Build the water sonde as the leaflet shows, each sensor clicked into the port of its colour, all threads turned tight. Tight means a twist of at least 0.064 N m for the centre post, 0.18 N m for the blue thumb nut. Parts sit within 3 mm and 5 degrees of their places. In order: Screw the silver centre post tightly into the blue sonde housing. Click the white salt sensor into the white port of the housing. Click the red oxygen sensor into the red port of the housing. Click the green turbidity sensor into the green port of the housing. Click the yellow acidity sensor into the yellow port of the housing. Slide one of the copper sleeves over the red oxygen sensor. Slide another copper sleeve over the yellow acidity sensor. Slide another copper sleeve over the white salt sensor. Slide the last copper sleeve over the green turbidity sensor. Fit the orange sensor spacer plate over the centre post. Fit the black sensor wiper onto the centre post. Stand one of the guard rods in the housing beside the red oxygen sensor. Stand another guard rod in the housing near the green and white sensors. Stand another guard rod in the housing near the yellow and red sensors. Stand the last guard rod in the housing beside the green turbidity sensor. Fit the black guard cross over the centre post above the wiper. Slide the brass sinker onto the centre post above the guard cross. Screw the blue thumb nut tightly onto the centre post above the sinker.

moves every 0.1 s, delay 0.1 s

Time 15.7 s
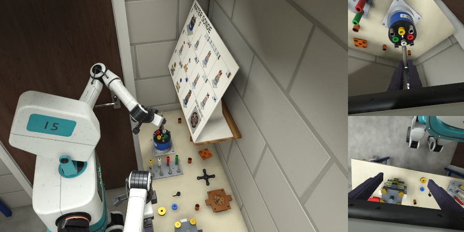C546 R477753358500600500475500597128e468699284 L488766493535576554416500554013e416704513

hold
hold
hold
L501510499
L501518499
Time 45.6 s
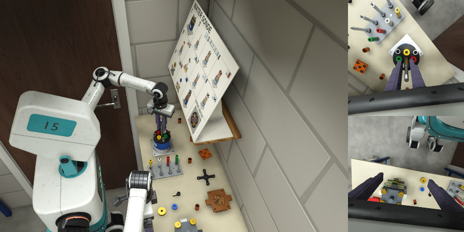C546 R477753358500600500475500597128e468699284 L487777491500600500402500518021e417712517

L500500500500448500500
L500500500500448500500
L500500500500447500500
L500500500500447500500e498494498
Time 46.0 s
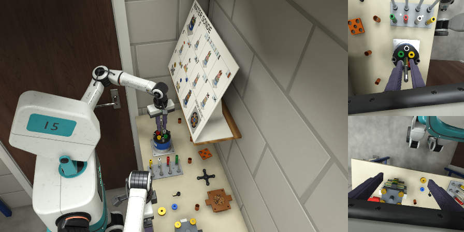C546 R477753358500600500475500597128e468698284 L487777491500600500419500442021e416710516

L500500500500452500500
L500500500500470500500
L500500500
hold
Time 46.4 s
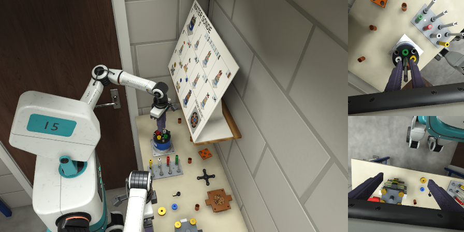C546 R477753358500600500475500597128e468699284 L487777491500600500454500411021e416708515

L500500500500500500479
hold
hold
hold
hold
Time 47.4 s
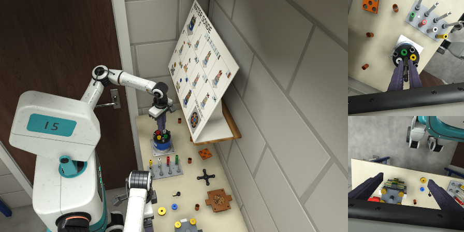C546 R477753358500600500475500597128e468698284 L487777491500600500425500434013e416710516

L500500500500546500500
L500500500500546500500e500502501
L500500500500546500500
L500500500500546500500
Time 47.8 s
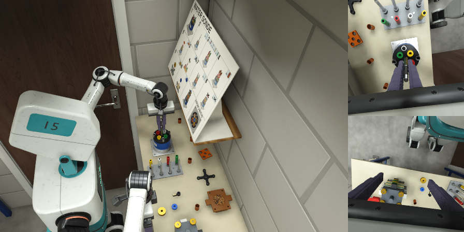C546 R477753358500600500475500597128e469698284 L487777491500600500400500499013e416711516

L500500500500546500500
L501500500500545500500e501502500
L501500500500545500500
L501500499500545500500
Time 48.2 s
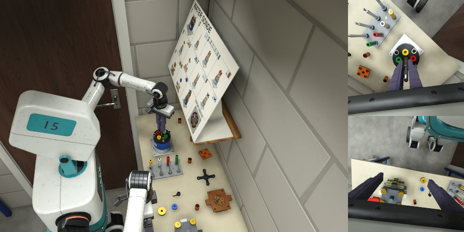C546 R477753358500600500475500597128e468699284 L487778491500600500422500563013e417713517

L501500499500542500500
L501500499500536500500
L501500499500527500500e500500500
L501500499500519500500
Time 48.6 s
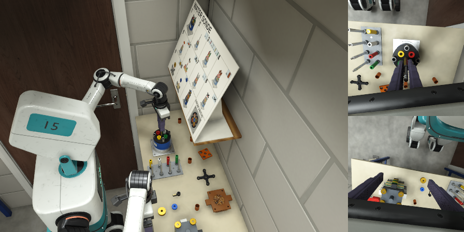C546 R477753358500600500475500597128e468698284 L487778491500600500469500595013e417715517

L501500499500512500500
L501500499500508500500
hold
hold
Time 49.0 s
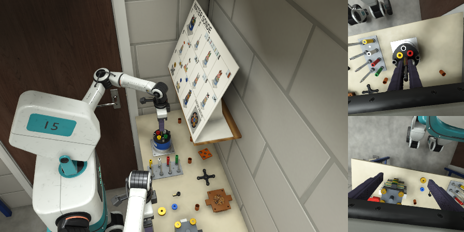C546 R477753358500600500475500597128e468698284 L487778491500600500486500599013e417715517

L500500499500507500500
L500500499500514500500
L500500499500515500500
L500500499500514500500
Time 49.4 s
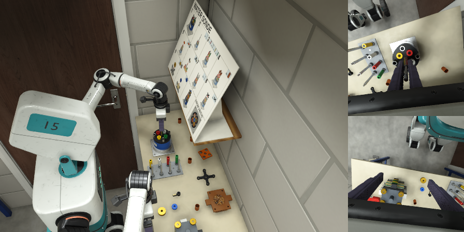C546 R477753358500600500475500597128e468698284 L487778491500600500499500600013e417715518

L500500499500511500500
L500500499500508500500
hold
hold
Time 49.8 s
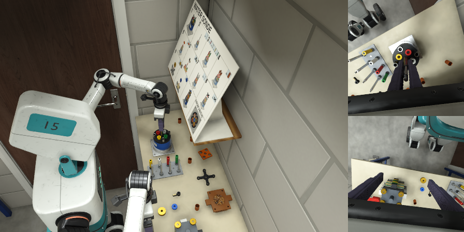C546 R477753358500600500475500597128e468698284 L487778491500600500513500599013e417716518

L500500499500501500510
L500500499500500500508
hold
hold
L500497500
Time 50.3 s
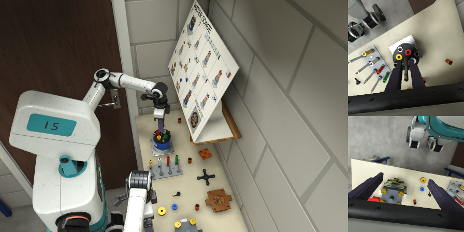C546 R477753358500600500475500597128e468699284 L487778491500600500514500599022e417716518

L500486500
L500473500e501488496
L501461500e502483493
L501454499500501500500e504481491
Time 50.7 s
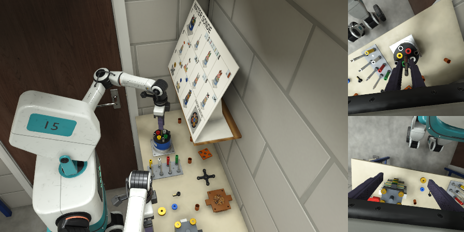C546 R477753358500600500475500597128e469698284 L487769491500600500513500599021e417711516

L501458493500502500500
L501468486500503500513
L500488475500504501500
L500508465500505501500
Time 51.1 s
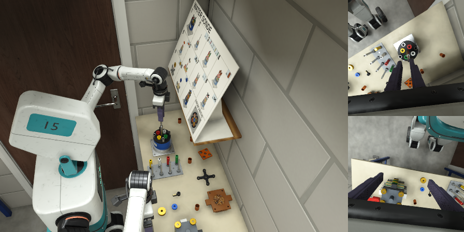C546 R477753358500600500475500597128e468698284 L487753486501600500517500599021e420705512

L499523460500507500500
L497530460500508500500e510502496
L496535463500508500500e511503496
L497538466499508500500e513507496
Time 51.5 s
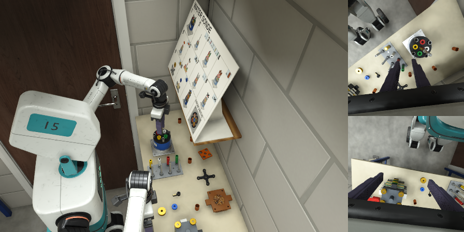C546 R477753358500600500475500597128e468698284 L486763469500600501528499596034e426706510

L497542471499508500500
L496544476499507500500
L497543484
L498539492500502500500
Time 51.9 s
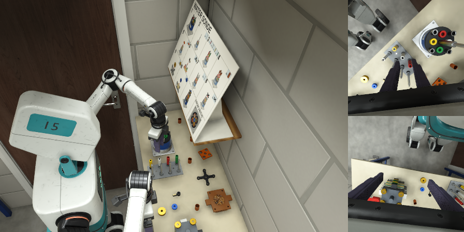C546 R477753358500600500475500597128e468699284 L485782457500600500538500592034e432712509

L499529497e504509501
L500518499e501504501
L500509500
hold
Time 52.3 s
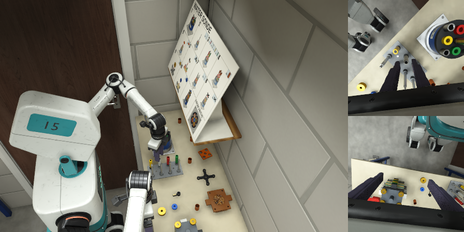C546 R477753358500600500475500597128e468699284 L484794455500600500539500592034e433715509

hold
hold
hold
L501510500
L501520500
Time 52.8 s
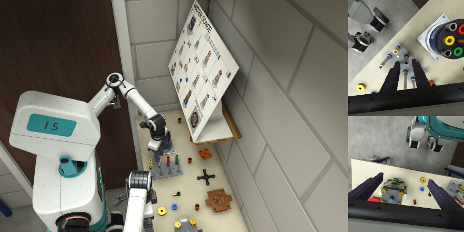C546 R477753358500600500475500597128e468699284 L485795455500600500539500592034e434716509

L500521501
L500515500499500499466
L500508500
L500502500500500500500
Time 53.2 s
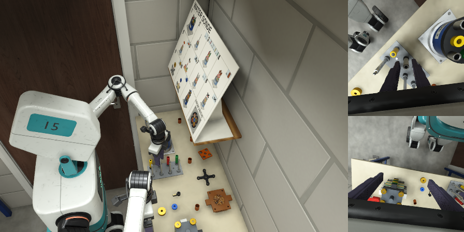C546 R477753358500600500475500597128e468699284 L485802456500600500539500592034e434719510

hold
hold
hold
hold
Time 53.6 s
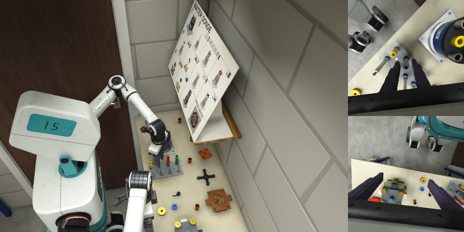C546 R477753358500600500475500597128e468699284 L485802456500600500539500592026e434719509

hold
hold
hold
L500498500
L500487500
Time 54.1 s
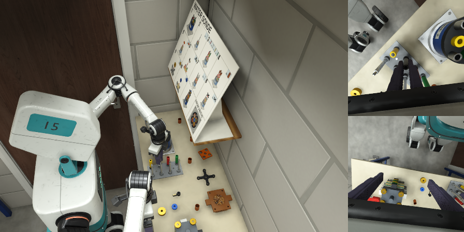C546 R477753358500600500475500597128e468699284 L485802456500600500539500592014e434719509

L500474501
L502462504e493483499
L504455509500499500500e491481499
L507456518500492500500e489484501
